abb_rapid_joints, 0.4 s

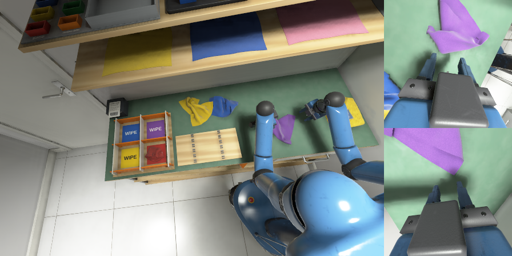R joints -9 9 109 2 -108 -97, 502 -144 76, 16 5 -99, 94 29 17, 43. L joints -9 10 110 23 -111 -63, 479 67 97, 5 -38 -93, -99 -13 0, 55. Torso joints 647. Base. Camera 112 444 1044, 39 6 -92, -11 -99 -11
T_ROB_R: MoveAbsJ [-8.8,8.9,109.4,1.6,-108.5,-97.5], vmax, fine, tool0;
T_ROB_R: g_MoveTo 43.1;
T_ROB_L: MoveAbsJ [-9.4,9.9,109.6,22.9,-111.2,-63.0], vmax, fine, tool0;
T_ROB_L: g_MoveTo 55.4;
Set_torso [646.5];
Set_base [0.0,0.0,0.0];

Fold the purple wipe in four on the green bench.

T_ROB_R: MoveAbsJ [-9.9,9.1,107.6,-1.0,-105.7,-113.2], vmax, fine, tool0;
T_ROB_R: g_MoveTo 40.1;
T_ROB_L: MoveAbsJ [-12.6,7.3,110.7,24.3,-110.2,-65.8], vmax, fine, tool0;
T_ROB_L: g_MoveTo 49.4;
